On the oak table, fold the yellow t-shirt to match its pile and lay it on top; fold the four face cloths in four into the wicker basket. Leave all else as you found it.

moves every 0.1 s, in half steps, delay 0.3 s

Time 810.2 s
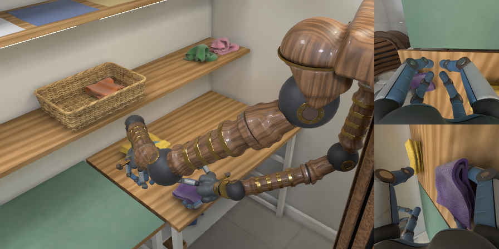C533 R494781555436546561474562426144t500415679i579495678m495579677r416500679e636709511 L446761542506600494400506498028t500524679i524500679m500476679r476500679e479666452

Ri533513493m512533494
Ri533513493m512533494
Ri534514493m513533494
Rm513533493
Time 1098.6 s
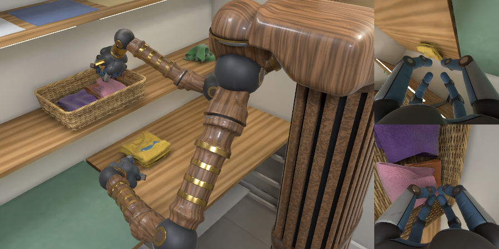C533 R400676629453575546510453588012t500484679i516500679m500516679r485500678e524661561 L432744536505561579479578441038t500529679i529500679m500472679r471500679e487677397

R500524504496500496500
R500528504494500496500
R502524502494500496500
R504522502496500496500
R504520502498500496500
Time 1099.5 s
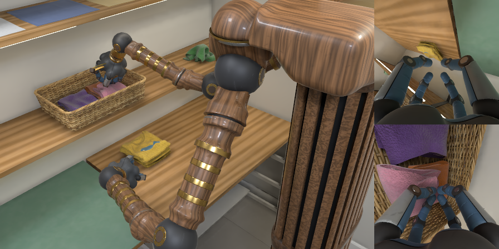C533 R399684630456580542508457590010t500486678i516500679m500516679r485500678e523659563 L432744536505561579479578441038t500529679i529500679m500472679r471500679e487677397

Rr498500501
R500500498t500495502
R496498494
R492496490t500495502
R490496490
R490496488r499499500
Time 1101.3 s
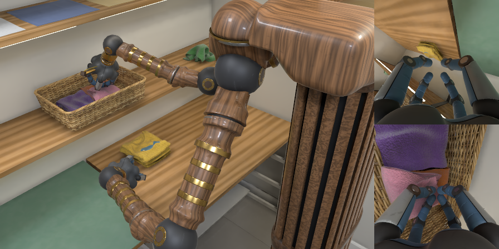C533 R391684623457580542508458590012t500484679i516500679m500516679r484500679e518653562 L432744536505561579479578441038t500529679i529500679m500472679r471500679e487677397

hold
R506498502r500499500
R508498506
R510500510t500498501r500499499
R512500512
R514500512
R514500512
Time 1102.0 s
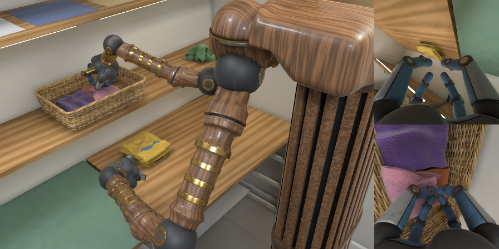C533 R391684623456580542508458590013t500484679i516500679m500516679r484500679e518653562 L432744536505561579479578441038t500529679i529500679m500472679r471500679e487677397

R514500514
R516500514t500499500
R514498514r498500501
R512498512
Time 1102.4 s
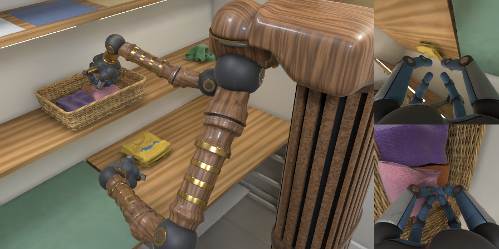C533 R393684625456580541508458590013t500483680i516500679m500516679r485499678e519655562 L432744535505561579479578441038t500529679i529500679m500472679r471500679e487677397

R512498510t500499500r499501501
R512500508t500501500
R510494508r500501500
R512488506502500502500
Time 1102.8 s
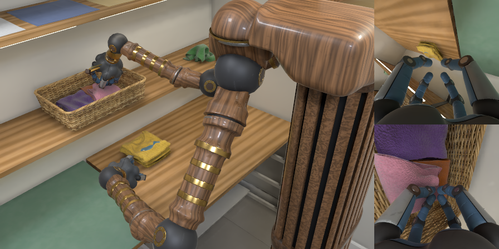C533 R395684628456580541508458590013t500483679i516500679m500516679r484499679e520656563 L432744536505561579479578441038t500529679i529500679m500472679r471500679e487677397

R514482506
R514480504504502502500
R514474504504502504500
R518474500504500506500
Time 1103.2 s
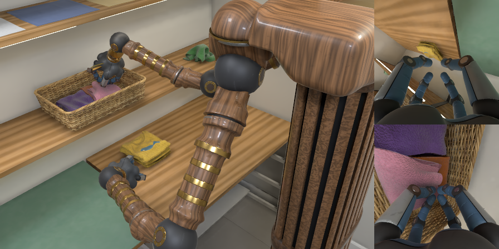C533 R397683630456579542508457590012t500484679i516500679m500516679r484500679e521658563 L432744536505561579479578441038t500529679i529500679m500472679r471500679e487677397

R518474500504500506500
R518476498506500504500
R518476496506500504500
R518478494506500506500
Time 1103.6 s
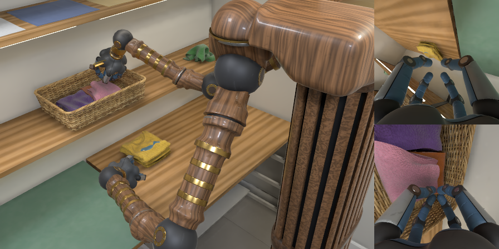C533 R399678630454577544510455589012t500484679i516500679m500516679r484500679e523661563 L432744536505561579479578441038t500529679i529500679m500472679r471500679e487677397

R518480494506500506500
R516480494504500506500
R514484496504500504500
R514488496504500504500
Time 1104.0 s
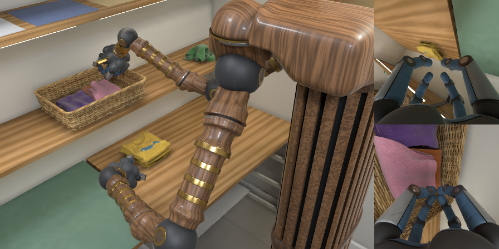C533 R403673630451573547512452587012t500484679i516500679m500516679r484500679e526665561 L432744536505561579479578441038t500529679i529500679m500472679r471500679e487677397

R510490498
hold
hold
R518488496504500502500t500499500i501500500m500501500r499500500
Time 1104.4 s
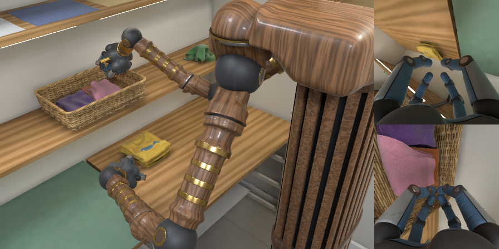C533 R405670629448570549513450585012t500484679i516500679m500516679r484500679e528668560 L432744536505561579479578441038t500529679i529500679m500472679r471500679e487677397

R534478492508498504500t500494500i507500500m500506500r494500500
R542474488510496504500t500488500i512500500m500512500r488500500
R542470488510496502500t500484500i516500500m500516500r484500500
R542470488510498502500i513500500m500513500r487500500
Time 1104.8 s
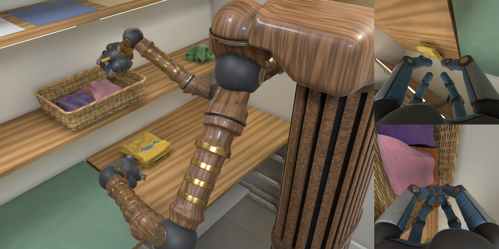C533 R406668628448569550514449585013t500484679i516500679m500516679r484500679e529669559 L432744536505561579479578441038t500529679i529500679m500472679r471500679e487677397

R544470490510496502500
R546470490510496502500
R550470492512496500500
R552470492512494500500
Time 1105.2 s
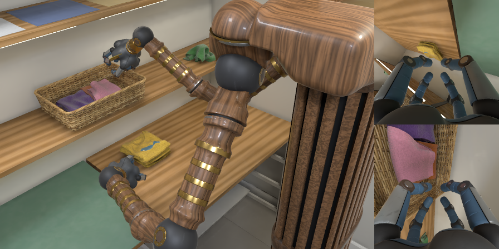C533 R415662626445563554513443581042t500468679i530500679m500530679r470500678e535676557 L432744535505561579479578441038t500529679i529500679m500472679r471500679e487677397

R552470492510492498500
R552474496510492494500
R552474498508492492500
R554480502508492490500
